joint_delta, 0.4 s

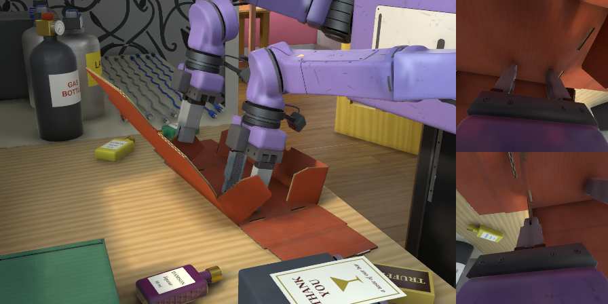R joints 113 45 68 111 -68 -86 91, 517 -160 808, 29 -1 -96, 1 100 -1, 3. L joints 93 21 81 100 -76 -94 108, 496 1 748, 26 -1 -96, 3 100 0, 60. Torso joints 571. Base. Camera 910 651 1119, -48 -80 -36, -86 51 0

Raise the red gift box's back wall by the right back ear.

R484569447688168560682501 L487494492483487511504501 T497 B500500500
